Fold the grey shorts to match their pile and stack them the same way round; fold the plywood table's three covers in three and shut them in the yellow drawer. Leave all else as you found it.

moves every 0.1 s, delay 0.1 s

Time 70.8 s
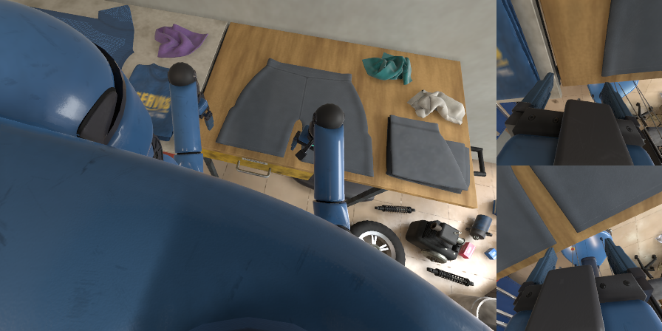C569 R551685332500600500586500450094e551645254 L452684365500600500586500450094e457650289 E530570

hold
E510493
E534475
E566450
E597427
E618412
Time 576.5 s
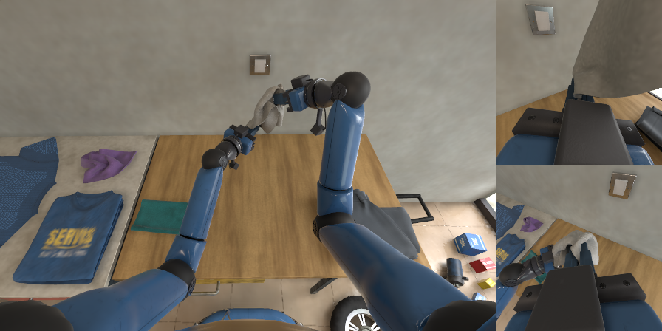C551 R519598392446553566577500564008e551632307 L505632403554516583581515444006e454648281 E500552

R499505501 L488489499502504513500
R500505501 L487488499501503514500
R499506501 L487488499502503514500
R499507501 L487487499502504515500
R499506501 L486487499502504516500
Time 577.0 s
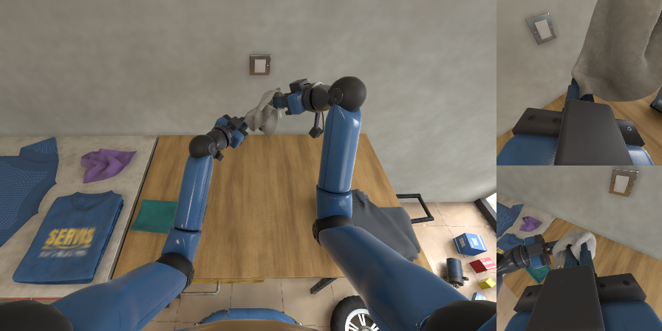C551 R518602393446553565577500564008e551633305 L498626402554528580570538439006e452646286 E500552

R499506501 L485487499502504516500
R499506500 L485487498501504516500
R499506500 L486486498502504516500
R499506501 L486487499502504515500
R499506501 L486487499502504515500
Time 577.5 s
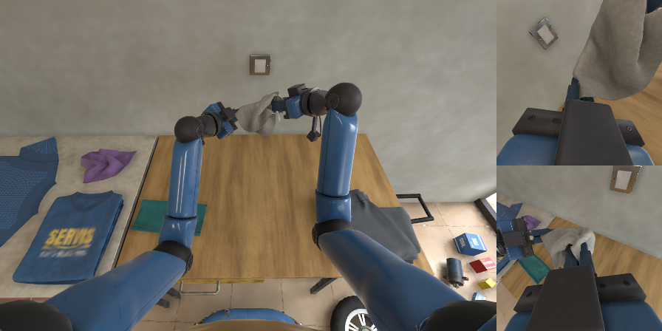C551 R518605394446553565577500564008e551635304 L490619401550540577552557437006e452643291 E500552

R499506501 L487488499501503515500
R500506501 L487488499501503514500
R500506501 L488488499502503513500
R499505501 L489489499502503512500
R499504500 L490491499501503511500
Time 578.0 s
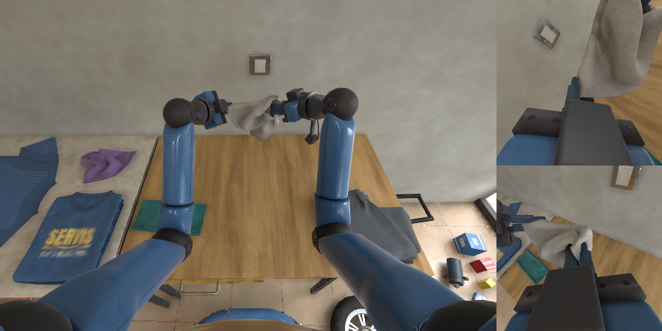C551 R517609394446553565577500564008e551636302 L482612401542551575529571436006e451637299 E500552

R500503500 L491492499501502510500
R500503500 L493493499501502508500
R500502500 L495494499501502506500
R499501500 L496496499501501504500
R499501500 L498497499500500503500
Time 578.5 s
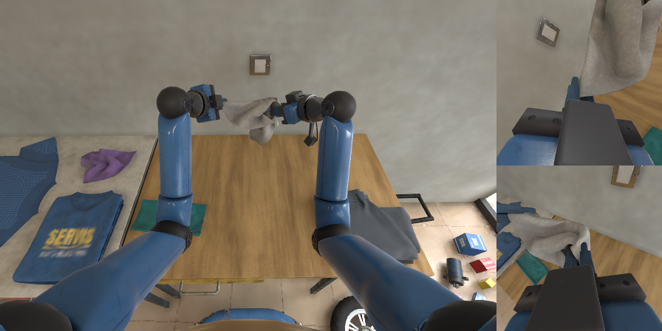C551 R517610395446553566577500564008e551637301 L479609401537555575517575436006e451635302 E500552

L499498500
hold
L500500500
hold
hold
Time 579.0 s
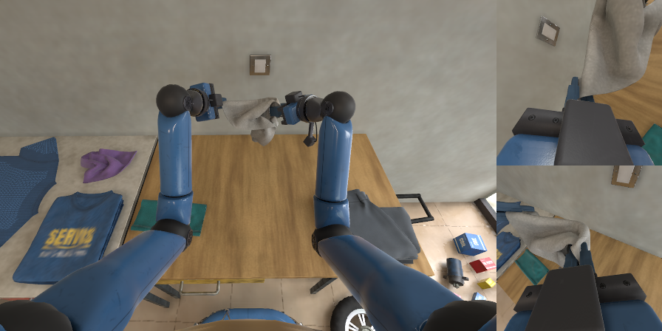C551 R517611395446553565577500564008e551637301 L478609401536556575516575436006e451635303 E500552

hold
R500499499
hold
hold
R500499500
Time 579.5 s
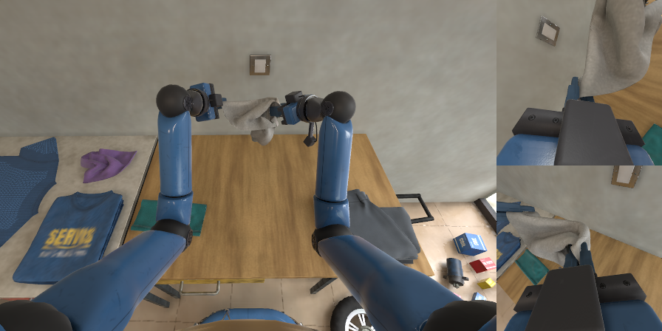C551 R517610395446553566577500564008e551637301 L478609401536556575516575436006e451635303 E500552

hold
hold
hold
hold
hold
hold
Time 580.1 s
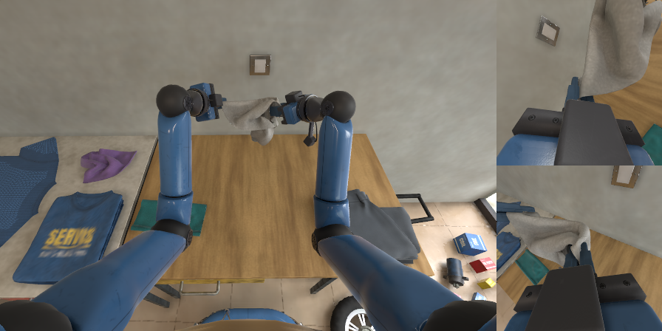C551 R517610395446553565577500564008e551637301 L478609401536556575516575436006e451635303 E500552

hold
hold
hold
hold
hold
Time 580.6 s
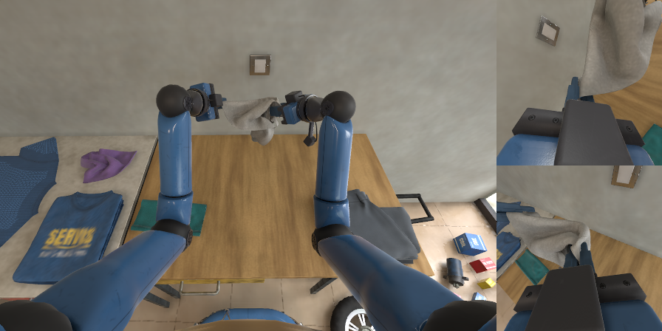C551 R517610395446553565577500564008e551637301 L478609401536556575516575436006e451635303 E500552

hold
hold
hold
hold
hold
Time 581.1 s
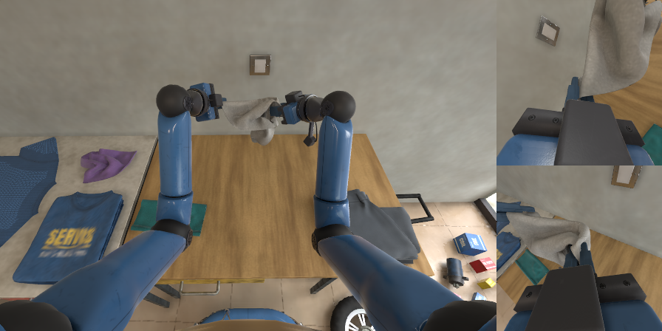C551 R517610395446553565577500564008e551637301 L478609401536556575516575436006e451635303 E500552

hold
hold
hold
hold
hold
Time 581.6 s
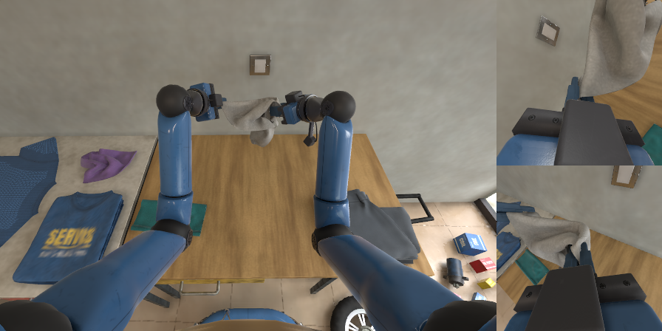C551 R517610395446553565577500564008e551637301 L478609401536556575516575436006e451635303 E500552

hold
hold
hold
hold
hold
hold
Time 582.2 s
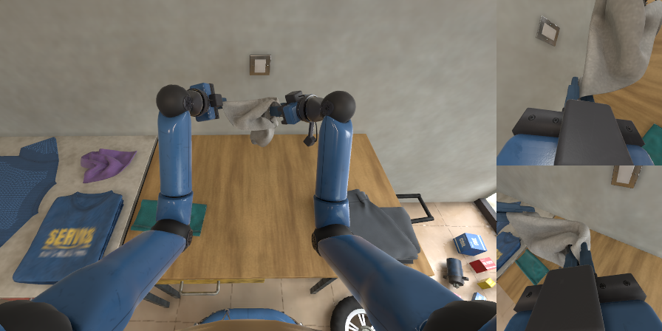C551 R517610395446553565577500564008e551637301 L478609401536556575516575436006e451635303 E500552

hold
R500499499500500500505
R500500499500500500503
R500500500500500500514
hold
